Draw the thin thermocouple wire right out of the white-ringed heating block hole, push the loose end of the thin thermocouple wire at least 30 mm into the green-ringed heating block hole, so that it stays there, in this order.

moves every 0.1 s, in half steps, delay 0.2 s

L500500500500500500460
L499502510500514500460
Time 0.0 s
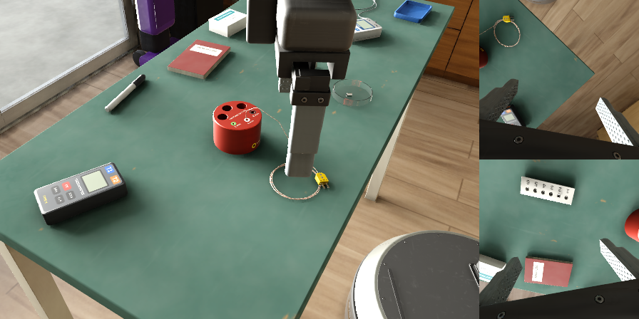C542 R514583452500600500498500400110e552496495 L514559328500600500498500400110e562473292

L497506526500536500460
L495512546500564500460
L492518562500588500460
L492522570500602500460e476494561
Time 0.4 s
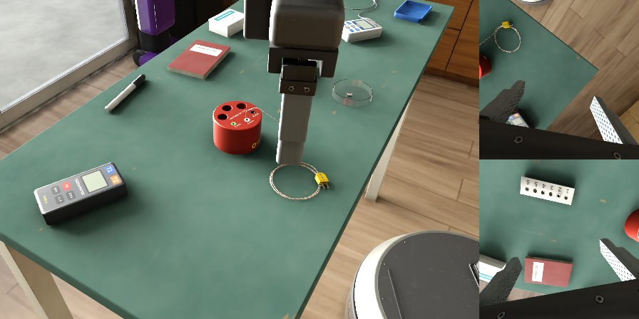C542 R514583451500600500498500400110e552496495 L513560332500600500476500403078e560473295

L490524574500608500460e478492567
L490524572500606500466e478498565
L492526574500608500500e475516559
L492528572502608500500e477518559
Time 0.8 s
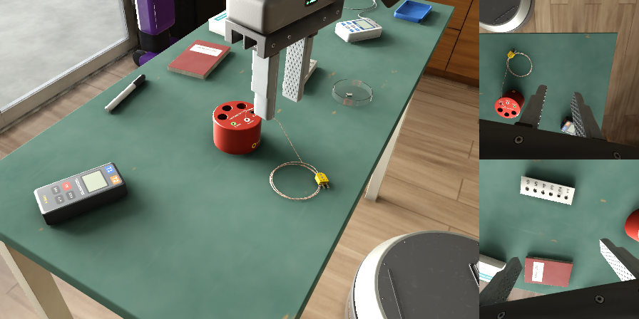C542 R514583452500600500498500400110e552496495 L512564346500600500419500441021e555472307

L492530572502608500500
L490530570500606500500e482516561
L492530572500608500500e482520565
L490532570500608500500e484524561
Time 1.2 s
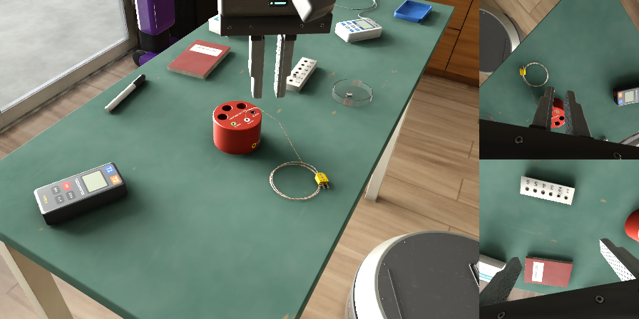C542 R514583452500600500498500400110e552496495 L510570360501600500400501510016e551476320

L490534568500608500500e486526563
L490534568502608502500e486530561
L492538568502608502500e490528564
L492540566502606502500e490536562
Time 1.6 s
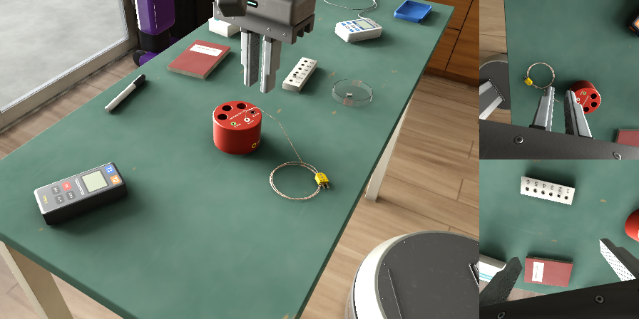C542 R514583452500600500498500400110e552496495 L508577374501600500433501574016e548481333

L492542564500608500500e492542566
L492544564500608500500e494546564
L492546562500608500500e496550562
L493542552502594500500e497550548
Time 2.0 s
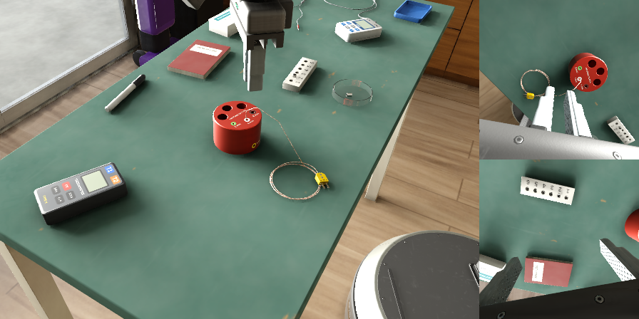C542 R514583452500600500498500400110e552496495 L507585386501600500499500600016e547489346

L496534538502572502500e498540536
L497520520500544502500e499528520
L500508508e499514510
L500502502500506500500e500504500
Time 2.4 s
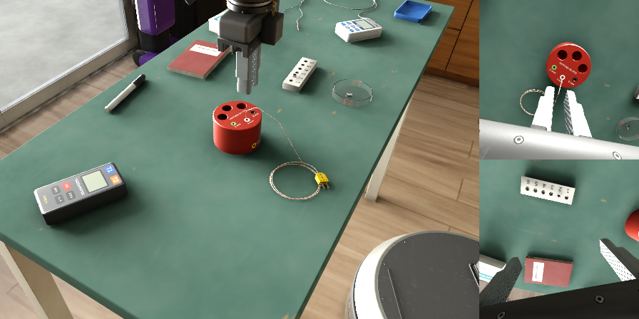C542 R514583452500600500498500400110e552496495 L506592394500600500548500588016e546497353

Le500496498
hold
L500500500
L500508500
L502520500
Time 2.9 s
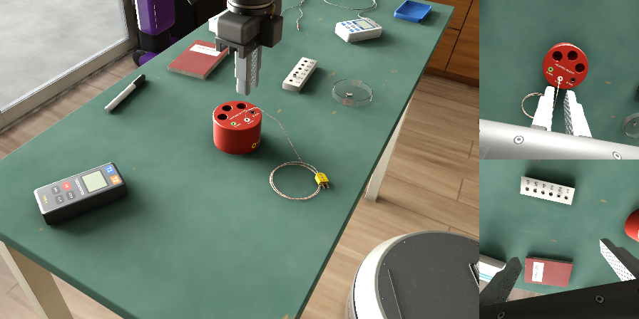C542 R514583452500600500498500400110e552496495 L506592395500600500550500586016e546497354

L502534500
L500544500502498500500
L500550500e494544498
L500546498e496546498
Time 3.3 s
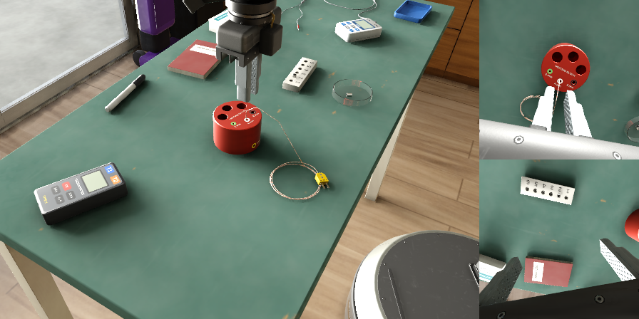C542 R514583452500600500498500400110e552496495 L506598395500600500550500587016e546502354

L502536498
L502524500
L500510500
hold
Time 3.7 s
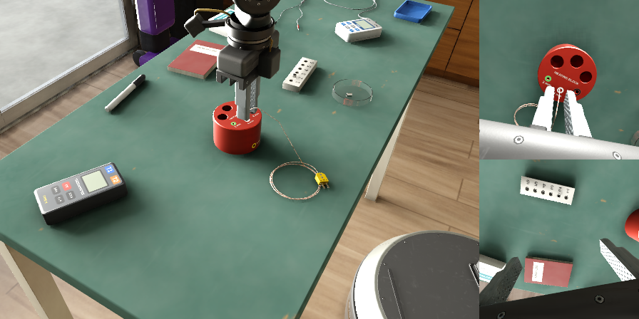C542 R514583452500600500498500400110e553496495 L506605395500600501550499587016e545508354

hold
L500500500500500500497
hold
L502498500500500500497
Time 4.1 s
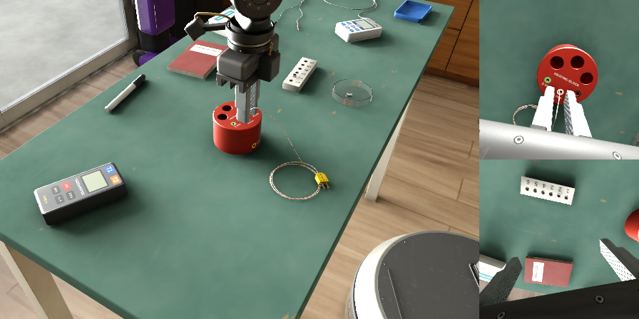C542 R514583452500600500498500400110e553496495 L506606395500600500550500587013e545509354

L502498500
L500498500500500500497
hold
L500500500500500500497
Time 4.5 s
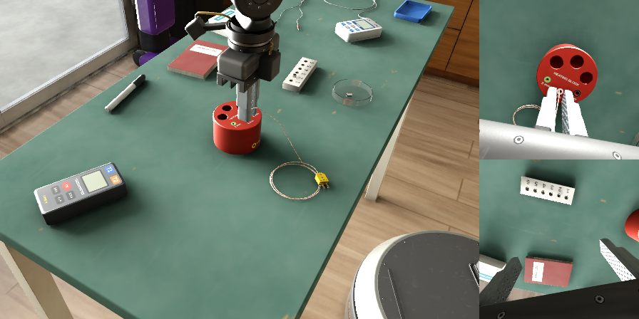C542 R514583452500600500498500400110e552496495 L506606395500600500550500587003e545509354

hold
hold
hold
L500492498
L502484498498502502500
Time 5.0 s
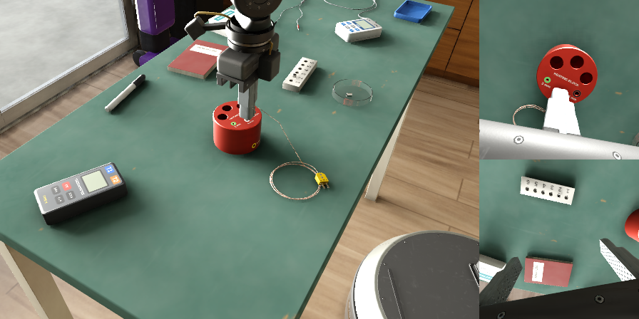C542 R514583452500600500498500400110e552496495 L506606395500600500550499587000e545509354

L502470498
L502462500
L500458500
L500462500
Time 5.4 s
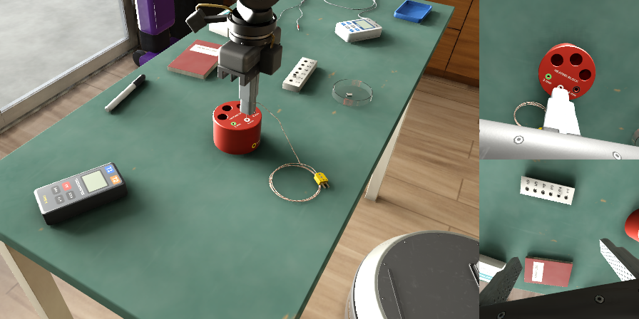C542 R514583452500600500498500400110e552496495 L506601394499600500550501586000e545505353

L496476498
L490488495
L480498493
L473500490
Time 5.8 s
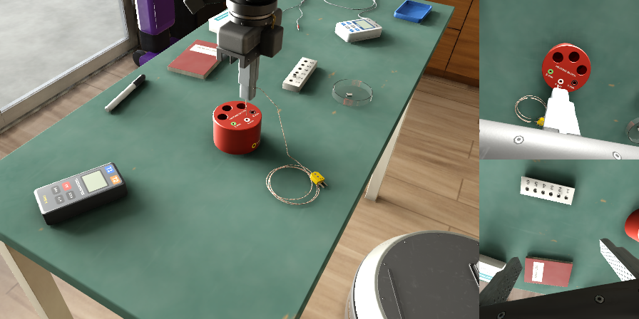C542 R514583452500600500498500400110e552496495 L505595394499600500550501586000e546501353

L473500490
L480500493
L490500497
hold
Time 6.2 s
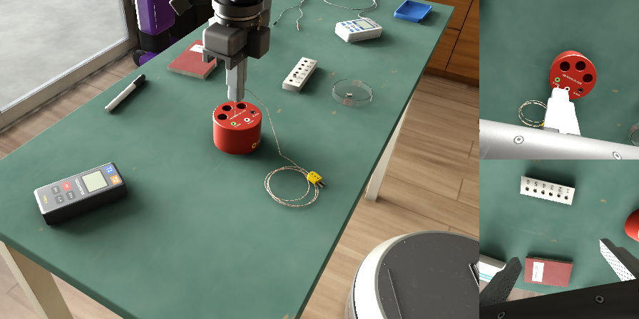C542 R514583452500600500498500400110e552496495 L500595392500600500550501586000e546503355

hold
hold
hold
L500502500
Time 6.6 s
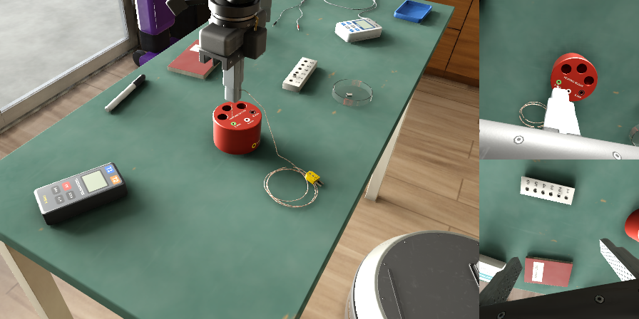C542 R514583452500600500498500400110e552496495 L500596393499600500550501586000e546503356

L500504502
L502506502
hold
L502506500
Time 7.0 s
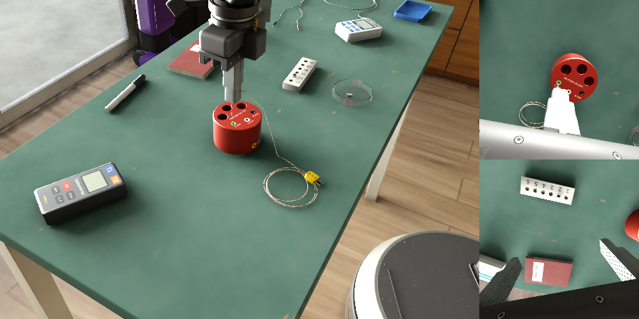C542 R514583452500600500498500400110e552496495 L500596393499600500550501586000e546504356

L502506498
L502506498
L502504498
L502504500
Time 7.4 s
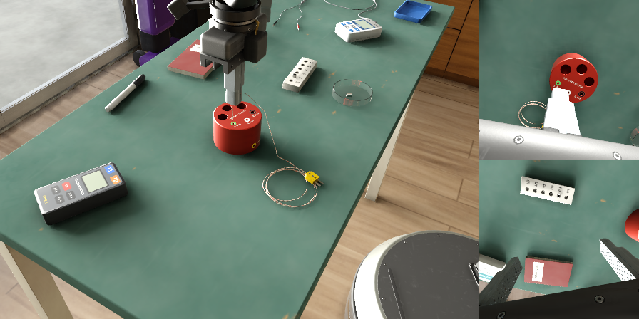C542 R514583452500600500498500400110e552496495 L500597393499600500550501586000e546504356

hold
hold
hold
L500506500
L500512500
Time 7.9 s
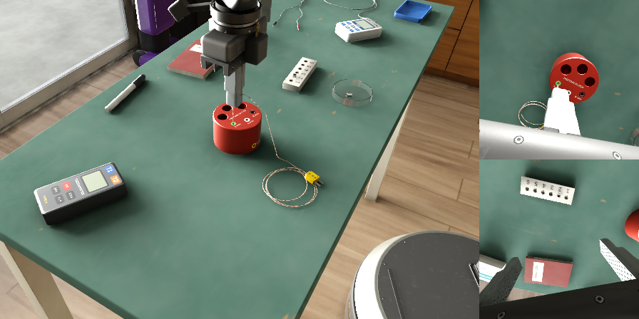C542 R514583452500600500498500400110e552496495 L500598393499600500550501586000e546505356

L502520500
L502524500
L502526500
L500524500e500530502
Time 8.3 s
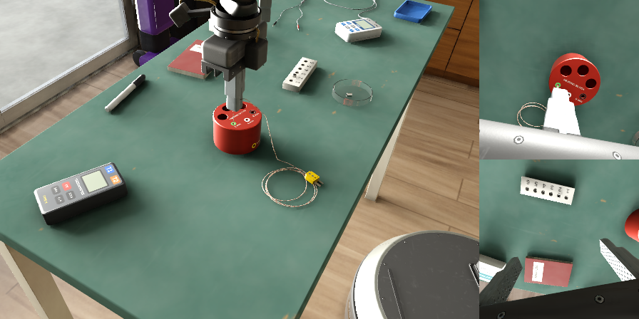C542 R514583452500600500498500400110e552496495 L501601393499600500550501586000e546507356

L502518500e500524500
L500514500
hold
hold
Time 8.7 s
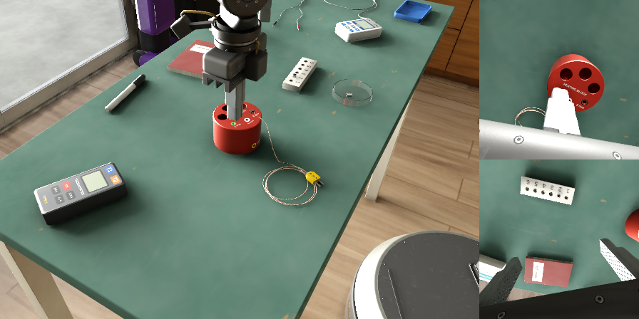C542 R514583452500600500498500400110e553496495 L501605393499600500550501586000e546511357

hold
hold
L500500498500500500525
hold
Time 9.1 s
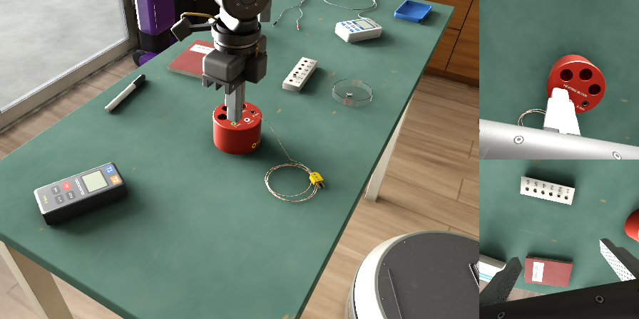C542 R514583452500600500498500400110e552496495 L501605393499600500550501586000e546512357

hold
hold
L502498500500500500520
L502486500
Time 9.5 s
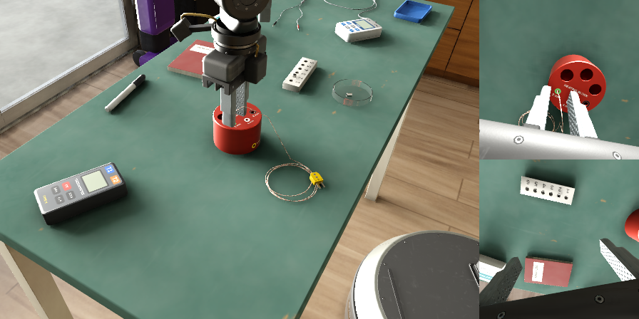C542 R514583452500600500498500400110e552496495 L501606393499600500550501586025e546512357

L500468500
L500440500
L500410500
L500402500
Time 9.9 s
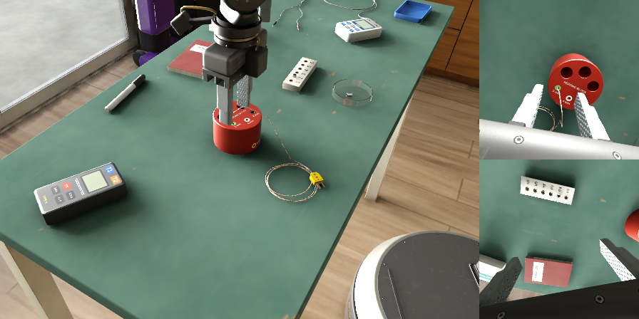C542 R514583452500600500498500400110e552496495 L501600393499600500550501586045e546507355

L500416500
L502446500
L500474500
hold
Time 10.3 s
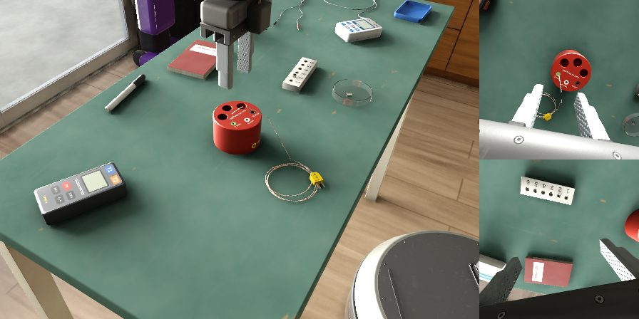C542 R514583452500600500498500400110e552496495 L501584393499600500550501586045e547496354

hold
hold
hold
hold
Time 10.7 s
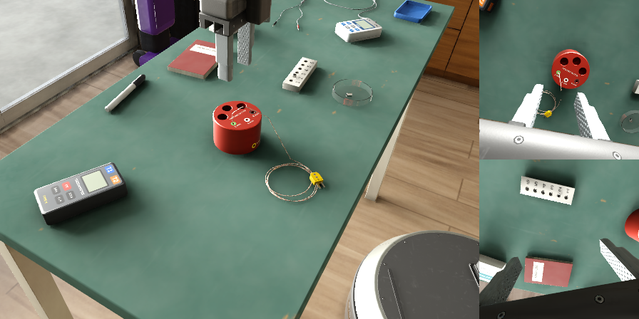C542 R514583452500600500498500400110e552496495 L501583393499600500550501586045e547496354

hold
hold
hold
hold
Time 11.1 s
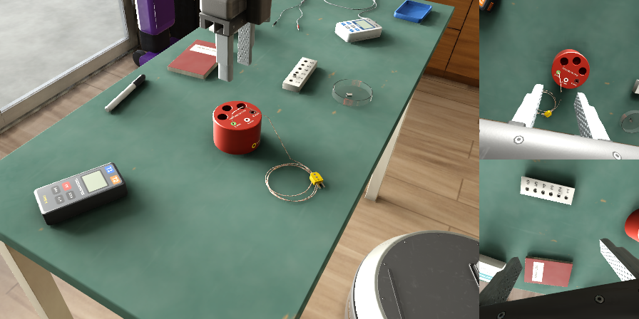C542 R514583452500600500498500400110e552496495 L501583393499600500550501586045e547496354

hold
hold
hold
hold
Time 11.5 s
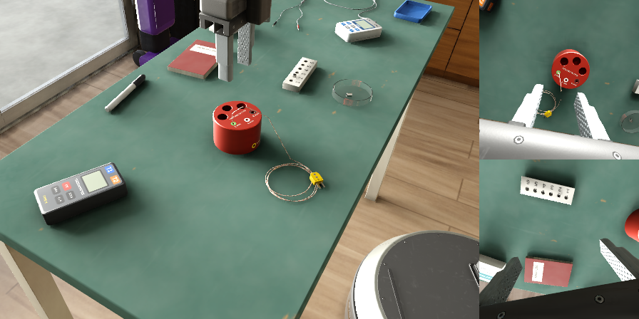C542 R514583452500600500498500400110e552496495 L501583393499600500550501586045e547496354

done
